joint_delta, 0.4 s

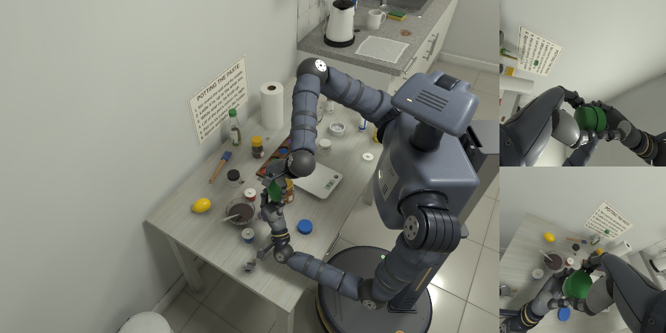R joints 124 2 -107 98 101 -102 143, 458 3 1078, 0 0 -100, 56 -83 0, 50, tips 13 14 124, 24 78 125, 7 79 125, -10 43 56, -22 42 51. L joints 13 7 -28 85 158 -61 24, 461 2 1044, -28 -24 93, -66 75 0, 42, tips 16 -17 124, 23 -74 125, 6 -73 125, -10 -43 55, -22 -42 51. Torso joints 678. Base. Camera 441 720 1957, 9 -67 -73, -100 -6 -7

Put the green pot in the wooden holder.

R494482494463535473551485t513536490i497482497m499481494r500500500l501499501 L497498502504498506493485t493466490i499519496m500517494r500500500l500500500 B500500500
